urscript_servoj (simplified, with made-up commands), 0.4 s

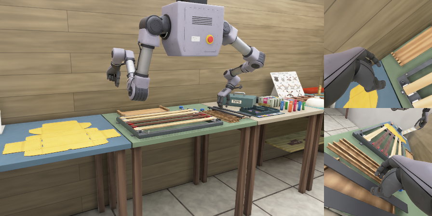R joints -20 60 89 98 -75 -104, 261 -495 67, -1 0 -100, -2 100 0, 36, tips 15 22 124, 23 72 125, 5 72 125, -11 40 66, -27 38 60. L joints 1 10 133 8 -97 7, 428 297 256, 0 0 -100, -100 -1 0, 26, tips 15 -18 124, 23 -75 125, 5 -43 74, -11 -40 66, -27 -38 59. Torso joints 731. Base. Camera -1124 770 462, 86 -45 -22, -46 -89 0
right: servoj([-0.3489, 1.0433, 1.5591, 1.7170, -1.3114, -1.8065])
right: rq_move(160)
right: set_thumb([0.015, 0.022, 0.124])
right: set_index([0.023, 0.072, 0.125])
right: set_middle([0.005, 0.072, 0.125])
right: set_ring([-0.011, 0.040, 0.066])
right: set_little([-0.027, 0.038, 0.060])
left: servoj([0.0186, 0.1771, 2.3276, 0.1429, -1.6958, 0.1285])
left: rq_move(186)
left: set_thumb([0.015, -0.018, 0.124])
left: set_index([0.023, -0.075, 0.125])
left: set_middle([0.005, -0.043, 0.074])
left: set_ring([-0.011, -0.040, 0.066])
left: set_little([-0.027, -0.038, 0.059])
set_torso([0.731])
set_base([0.000, 0.000, 0.0000])

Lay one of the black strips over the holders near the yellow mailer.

right: servoj([-0.3352, 1.0320, 1.5362, 1.7088, -1.3353, -1.8420])
right: set_thumb([0.015, 0.021, 0.124])
right: set_middle([0.005, 0.073, 0.125])
right: set_ring([-0.011, 0.040, 0.067])
left: servoj([0.0185, 0.1894, 2.3363, 0.1520, -1.6951, 0.1379])
left: set_thumb([0.014, -0.019, 0.124])
